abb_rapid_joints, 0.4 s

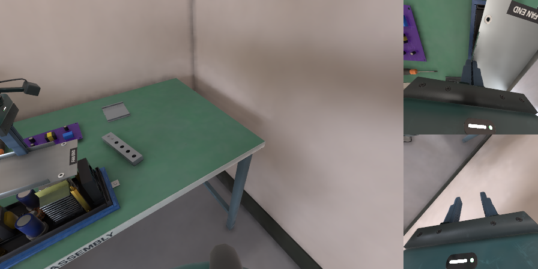R joints 112 106 -78 134 -84 96 -74, 305 -412 1070, 41 -1 -91, 89 22 40, 43. L joints 77 83 -67 98 -89 101 -43, 392 480 973, -2 -1 -100, -84 -54 2, 2. Torso joints 361. Base. Head 6 41. Camera 113 9 1298, 76 8 -65, 10 -99 0
T_ROB_R: MoveAbsJ [111.7,106.1,-78.1,133.7,-83.6,96.4,-74.5], vmax, fine, tool0;
T_ROB_R: g_MoveTo 43.5;
T_ROB_L: MoveAbsJ [76.5,83.2,-67.1,97.8,-89.5,100.9,-43.2], vmax, fine, tool0;
T_ROB_L: g_MoveTo 1.5;
Set_torso [361.3];
Set_base [0.0,0.0,0.0];
Set_head [5.8,40.6];

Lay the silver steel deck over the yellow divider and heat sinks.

T_ROB_R: MoveAbsJ [111.8,106.3,-78.1,133.8,-83.5,96.4,-74.5], vmax, fine, tool0;
T_ROB_L: MoveAbsJ [75.5,86.3,-67.3,101.5,-88.4,99.4,-37.9], vmax, fine, tool0;
T_ROB_L: g_MoveTo 0.0;
Set_base [-0.1,-0.1,0.0];
